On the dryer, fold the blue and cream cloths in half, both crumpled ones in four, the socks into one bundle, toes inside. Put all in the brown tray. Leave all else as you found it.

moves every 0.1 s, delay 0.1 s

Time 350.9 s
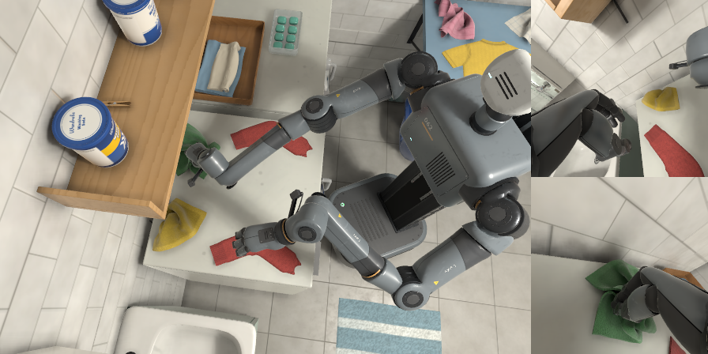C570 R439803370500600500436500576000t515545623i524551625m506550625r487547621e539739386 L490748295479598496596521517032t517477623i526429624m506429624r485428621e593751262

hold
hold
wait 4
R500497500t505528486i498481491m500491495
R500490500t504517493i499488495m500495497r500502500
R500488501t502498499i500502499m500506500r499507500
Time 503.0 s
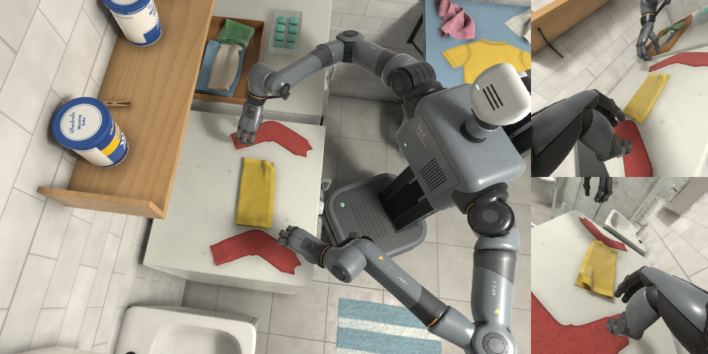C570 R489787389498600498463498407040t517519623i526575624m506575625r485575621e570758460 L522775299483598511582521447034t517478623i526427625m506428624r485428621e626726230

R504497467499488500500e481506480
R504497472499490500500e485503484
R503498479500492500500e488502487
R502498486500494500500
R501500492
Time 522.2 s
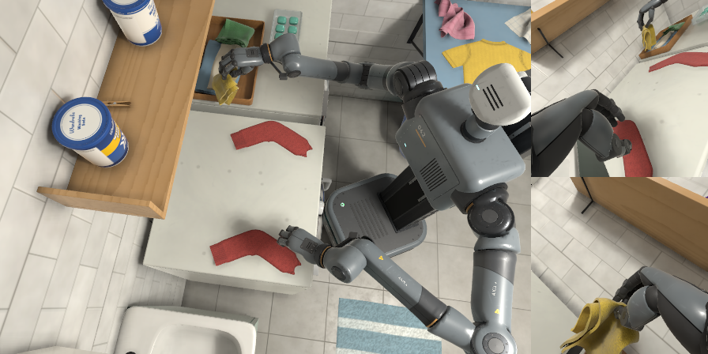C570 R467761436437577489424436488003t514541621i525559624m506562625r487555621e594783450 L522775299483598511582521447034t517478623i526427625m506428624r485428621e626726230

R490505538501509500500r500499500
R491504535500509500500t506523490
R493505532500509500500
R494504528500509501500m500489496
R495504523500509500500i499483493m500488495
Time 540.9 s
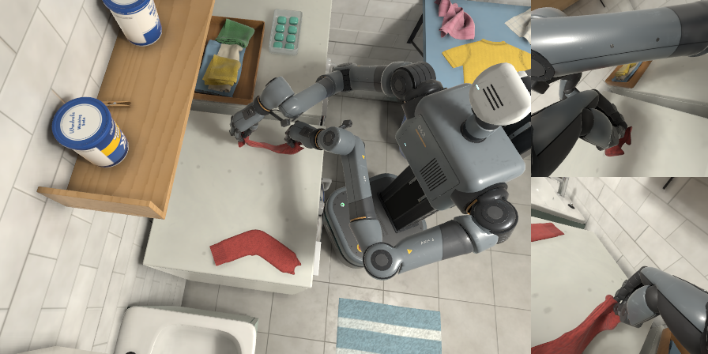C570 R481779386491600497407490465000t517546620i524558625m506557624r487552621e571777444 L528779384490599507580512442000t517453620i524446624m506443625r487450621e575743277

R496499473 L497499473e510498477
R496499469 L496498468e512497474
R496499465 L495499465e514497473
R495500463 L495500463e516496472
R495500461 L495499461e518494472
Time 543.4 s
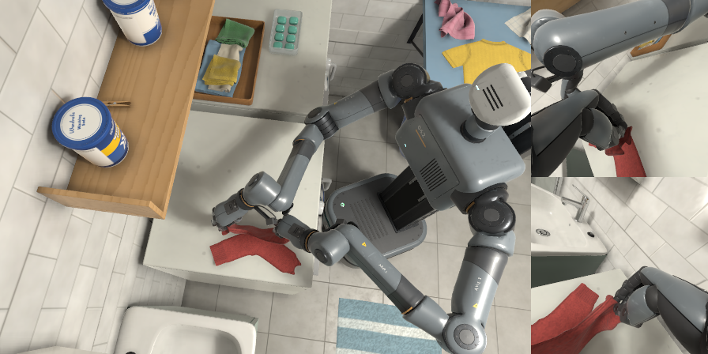C570 R471778310490599496407490464000t517546620i524558625m506557624r487552621e545765392 L517778308490599507581512442000t517453620i524446624m506443625r487450621e612730235

hold
hold
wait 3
R500506499 L500506499
R499512499 L500511498
R499514498 L500512497
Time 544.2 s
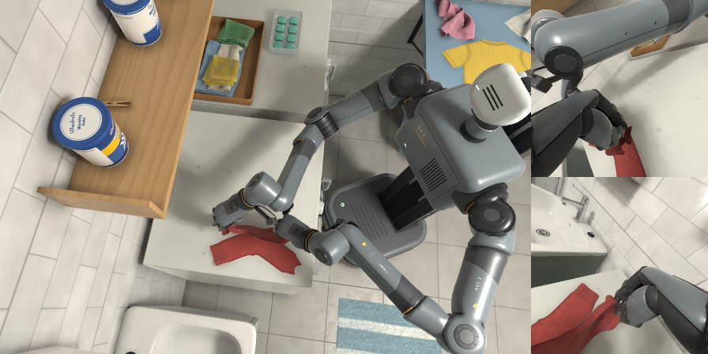C570 R471779310490599496407489464000t517546620i524558625m506557624r487552621e545765392 L517779308490599507581512442000t517453620i524446624m506443625r487450621e612730235

R499512496 L500511496
R500509494 L500509495
R499508493 L500508493
R499507491 L499507490
R499506489 L499507488
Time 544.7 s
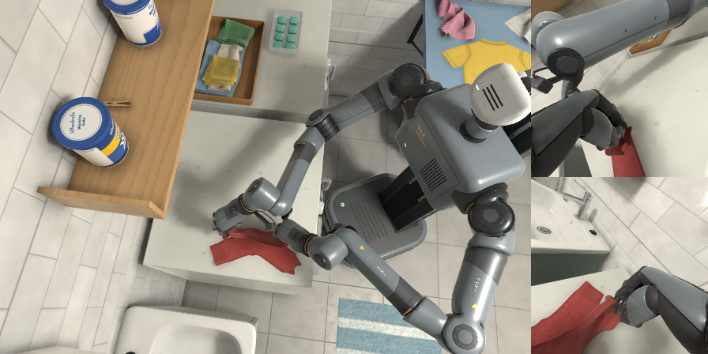C570 R470784308490599497407490464000t517546620i524558625m506557624r487552621e546766390 L517784306490599507581512442000t517453620i524446624m506443625r487450621e613732234

R498506488 L499506489
R498507489 L499507489
R499509489 L499509489
R498511490 L499511489
R498512490 L499512490
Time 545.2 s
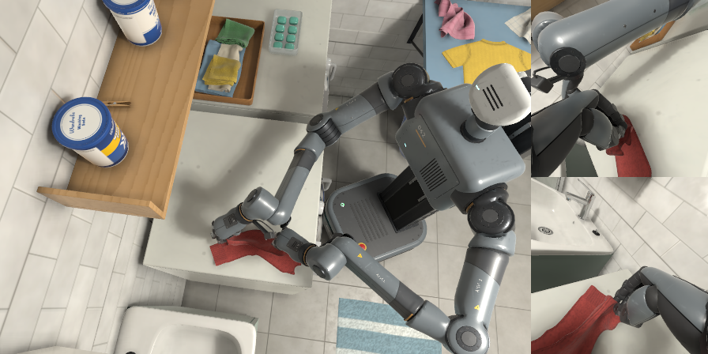C570 R469788302490599497407490464000t517546620i524558625m506557624r487552621e547765385 L516787300490599507581512442000t517453620i524446624m506443625r487450621e616732233

R499513490e498494495 L499513490
R499513491e495491498 L499514490
R498513493500501500500e497494497 L499514492
R499515493e501498494 L500514493
R500515493 L499515493
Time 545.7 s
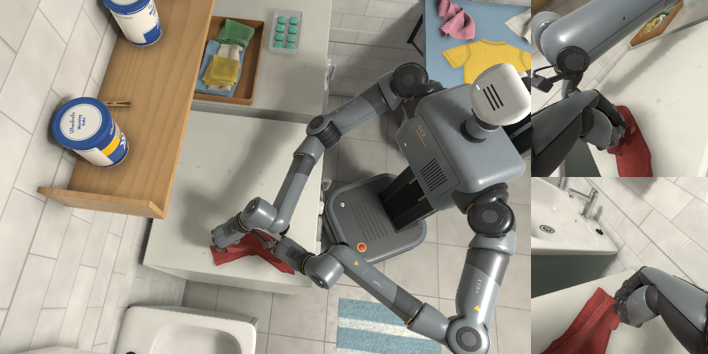C570 R468794297490599497407490464000t517546620i524558625m506557624r487552621e546762382 L515794294490599507580512442000t517453620i524446624m506443625r487450621e617734233

R499514494 L499515494
R499514495 L500514495
R499512496 L500511496
R500509498 L500508498
L500505499
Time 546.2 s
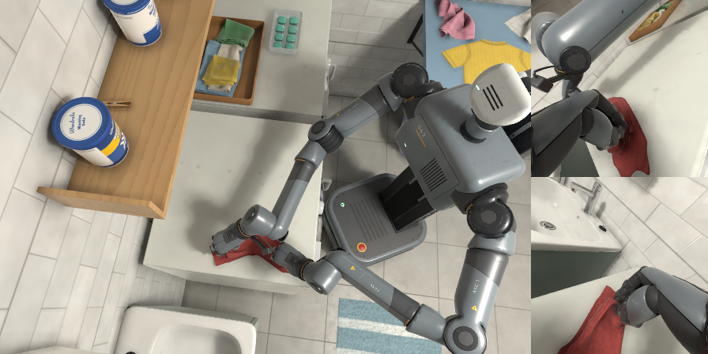C570 R468802294490599497407490465000t517546620i524558625m506557624r487552621e547762378 L515801291490599507581512442000t517453620i524446624m506443625r487450621e617737234

R500502500
L501501500
hold
hold
hold
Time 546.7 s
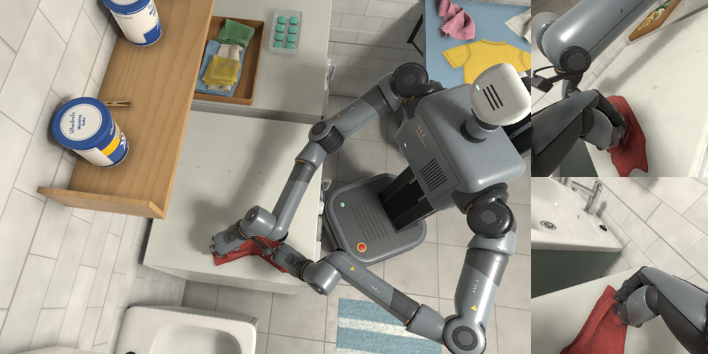C570 R468802293490599497407490465000t517546620i524558625m506557624r487552621e548762378 L515802291490599507581512442000t517453620i524446624m506443625r487450621e617737234

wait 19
R498501499500500499500 L502501499499500499500
R495501498t502513495i499486495m500495498r500502500 L504500497t503488495i499511496m500507497r500498500
R494500498500500498500t501497500i500497498m500502499r499508500 L505500496499500498500t501504501i500499499m500499499r499493500
R495499498501500498500t500489503i500501500m500503501 L505500496499500498500t500511504i500496501m500499500
R496500498t500481503i501508499m500509500r499508500 L505500497499500498500t500519504i501490501m500492500r499491500
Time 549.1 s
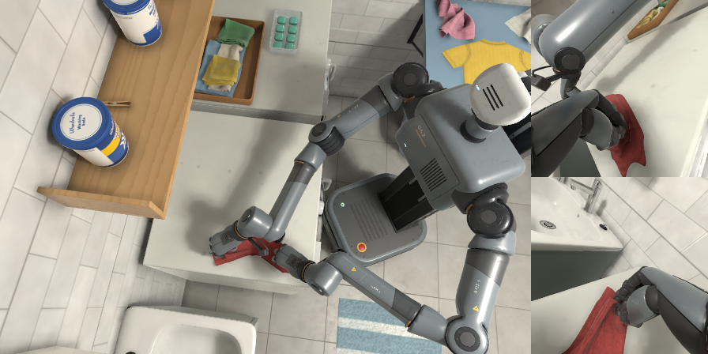C570 R466802293493600497407492465000t517545620i525558625m506558624r487556621e547759376 L517802290492600506581510442000t517454620i524445624m506443624r487446621e618736233

R496500498500500499500t500485503i500505500m500504501r500504500 L504500498498500498500t500512503i500496501m500497501r500495500
R497501499500500498500t500488501i501508500m500507500r499507500 L503500498498500498500t500510500i501493500m500493500r499492500
R497500499501500498500t500497500i500502500m500502500r500504500 L502501498499500498500t500501500i500499500m500499500r500497500
R498500499501500498500t500494500i501507500m500507500r499508500 L502501499499500498500t500505500i501494500m500494500r499493500
R499501499t500491500i501509500m500509500r499510500 L501501500499500498500t500510500i501490500m500491500r499490500
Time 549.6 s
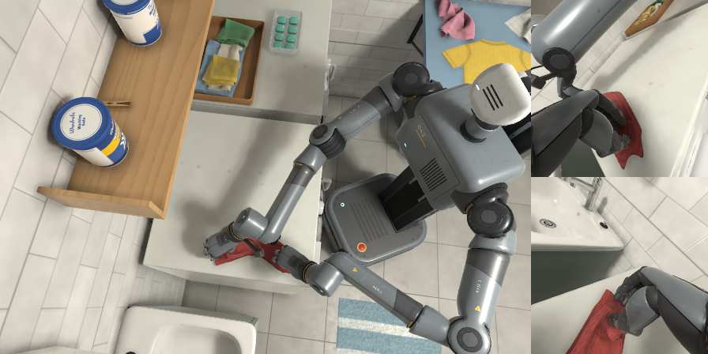C570 R464802292496600499407495464022t517527623i525566624m506566624r486565621e547756372 L519801288496600503581505442018t517470624i525437625m506436625r486436621e618735233

Rt500492500 L500501500499500499500t500511500i501489500m500490500r499490500
Rm500505500 L500501500r499493500
hold
hold
hold
hold
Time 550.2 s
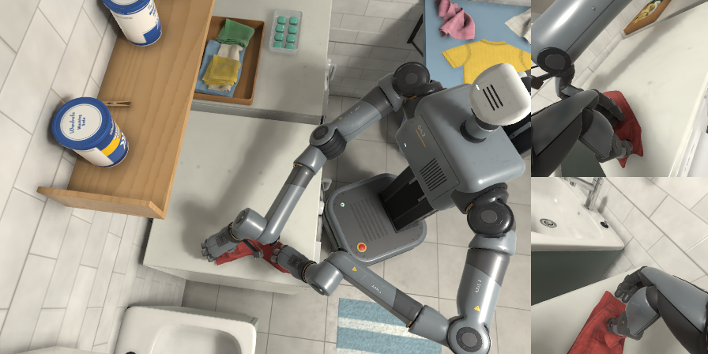C570 R464802292496600499407496464040t517519623i526575624m506575624r485575621e547754370 L519801288497600502581504442040t517481624i526425625m506425625r485425621e618734233

hold
R501492501 L498501502i500499500m500499500r500499500
R502483501 L497501504t500501500
R502480501 L497502505m500499500
R502481502 L498502503499500499500
R502483503 L499504502
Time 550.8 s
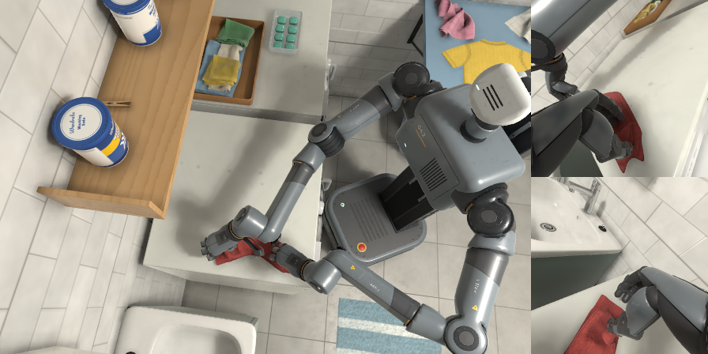C570 R465795292496600499407496464040t517519623i526575624m506575624r485575621e546754372 L518802289497600502581503442041t516482624i526424625m506424625r485424621e617735233

R502486503 L499506501
R502488507500497500500 L500508500
R503488511500494501500 L500508500
R505490518499493501500 L500507500
R506490524499493501500 L500506500
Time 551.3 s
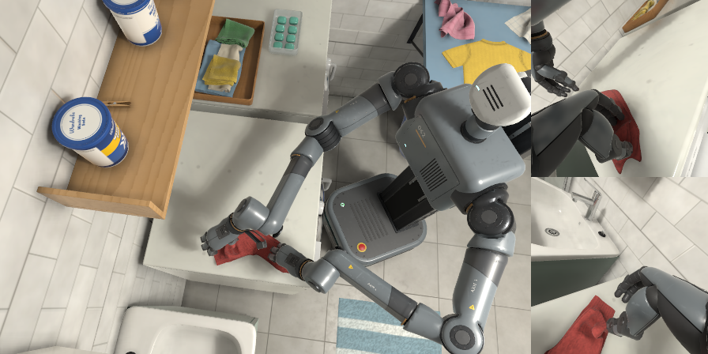C570 R466787296495600498409495459040t517519623i526575624m506575624r485575621e544755378 L518804290498600501581502442041t516482624i526425625m506424625r485424621e616736234

R507490530499493502500 L501506500
R508491534499493502500e498514541 Lm500499500
R509492538499493501500 Li500499500
R510492541499492500500 Lt501500500
R511492543499492501500
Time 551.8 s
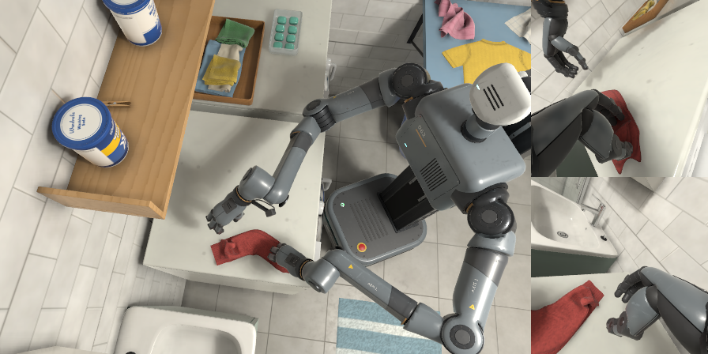C570 R471781314492600495415491448040t517519623i526575624m506575624r485575621e543764398 L518805290497600501581503442042t516483624i526425625m506424624r485424621e616737234

R511493544499493501500 Lm500499500
R512493545499493501500
R511494544499493501500 Li500498500
R510495543500493501500
R510495541500493500500
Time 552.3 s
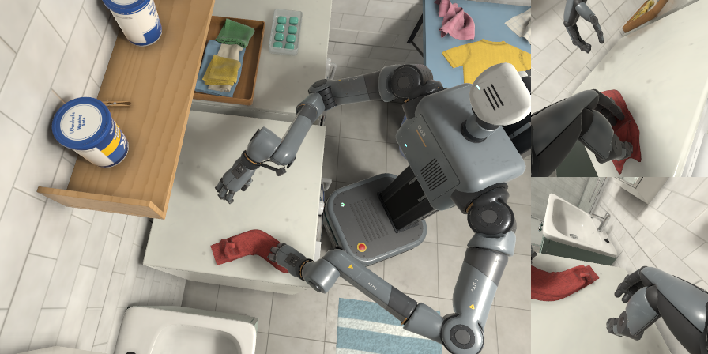C570 R477777338490599491424487437040t517519623i526575624m506575624r485575621e549769421 L518805290497600501581503441042t517483624i526424625m506424624r485424621e616737234

R509495538499493500500
R508496534499493501500 Li500499500m500499501
R507498529499493501500
R505499524499493501500
R503499516499493501500
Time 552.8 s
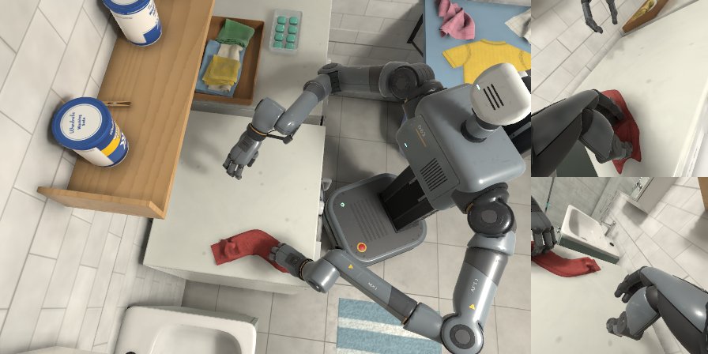C570 R483774356489599488433484427040t517519623i526575624m506575624r485575621e557770438 L518805290498600501581503441042t517482624i526424624m506424625r485424621e616737234

R502500510499493501500 Lt501500500
R501501505
R499501501500499500500
hold
Lm500499500
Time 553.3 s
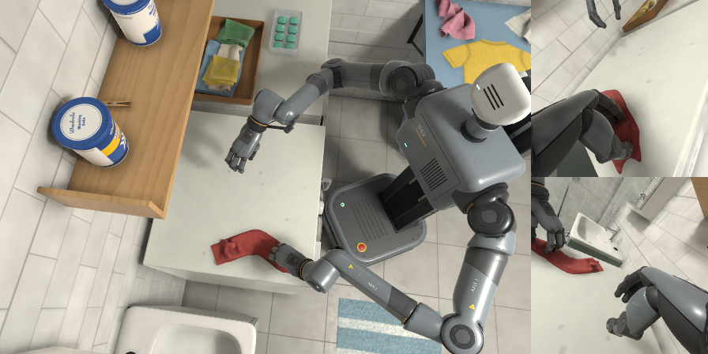C570 R483773360489598486439482423040t517519623i526575624m506575624r485575621e560769442 L518805290497600501581503441042t517483623i526424624m506424625r485424621e616737234

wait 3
R499502500
R499503500
R499503500
Lt502500500
hold
hold
L500505500501500500500t500497500i500501500m500501500r500504500
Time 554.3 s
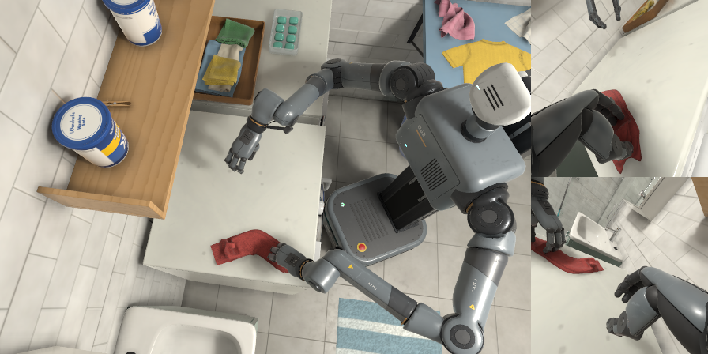C570 R483774360489598486439482423040t517519623i526575624m506575624r485575621e560769442 L518805290497600501581503441042t517482623i526424624m506424624r485424621e616737234

L499505501502500501500t500487498i499507499m500504499r500505500
L499506501t501475495i499513498m500507499
L499506501501500501500t502470491i499517496m500509498r500503500
L498505501t502477492i499515496m500509498r500504500
L499504501500500501500t502486495i499511498m500508499r501506500
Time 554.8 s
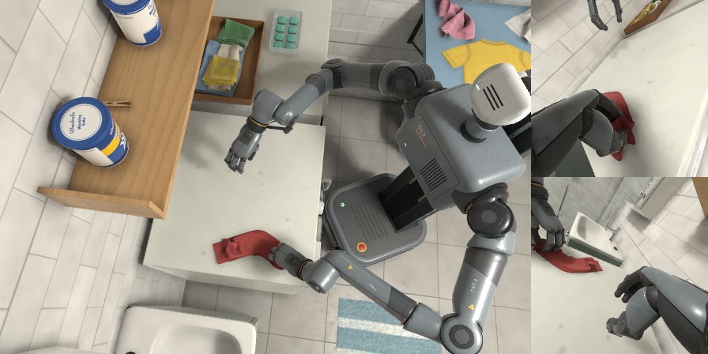C570 R483774360489598486439482423040t517519623i526575624m506575624r485575621e560769442 L517805290496600503581506442005t518457618i525438622m506432623r485430621e616738234

L499503501500500501500t501493498r501506500
L499503501501500501500t501492498i499509498m500505500r501506500
L498504502m500505500r500505500
L498504502i499510497m500505499r500505500
L498504502501500500500
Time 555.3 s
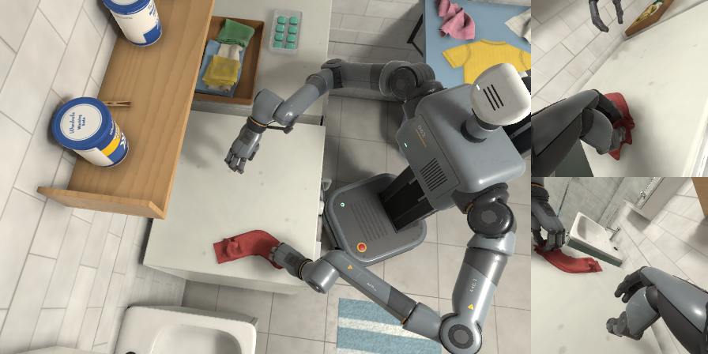C570 R483774360489598486439482423040t517519623i526575624m506575624r485575621e560769442 L516805291494600504581508442000t518455618i525439623m506439623r486438621e616738234

L498504502501500501500t501489496i499512497m500505499
L498504502501500502500t502486494i499513496m500506498r500502500
L498504501501500502500t502485493i499514495m500506498
L498505501502500502500t502483493i499515495m500507498r500502500
L498504501502500502500
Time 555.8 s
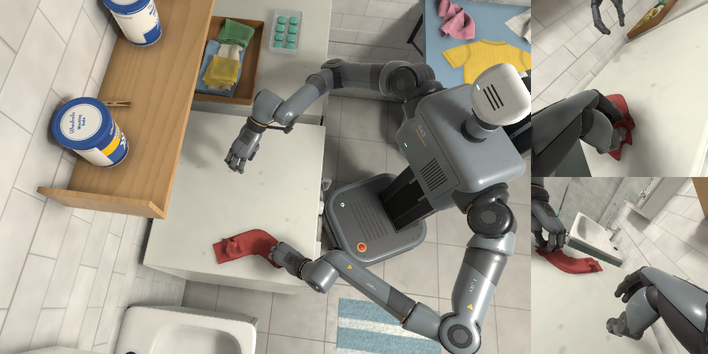C570 R483774360489598486439482423040t517519623i526575624m506575624r485575621e560769442 L514805292490599507580512442000t518456619i525440624m506440623r486442621e616739235

Lr500502500
Lt502482492i499517494m500508497r500502500
L500505500500500500500m500509497r500502500
hold
Lt503481491i499517493r500502500
Li499518493m500509496
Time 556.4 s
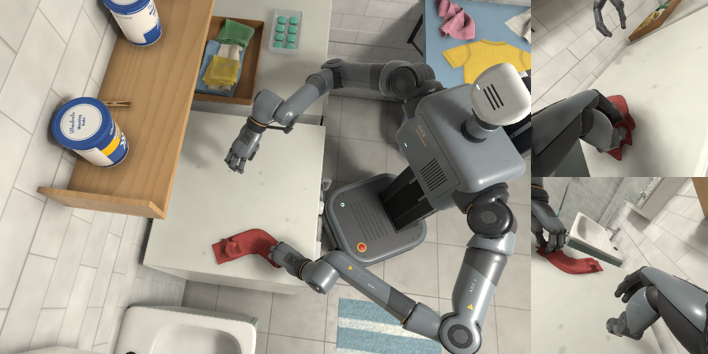C570 R483774360489598486439482423040t517519623i526575624m506575624r485575621e560769442 L514805292488599508580514442000t518456620i525440625m506441624r487445621e616740235

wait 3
L499498501499500498500
L497490502498500496500e492489501
L495486503497500496500e489488502
L495486503497500496500e490488502
L495488504497499495500
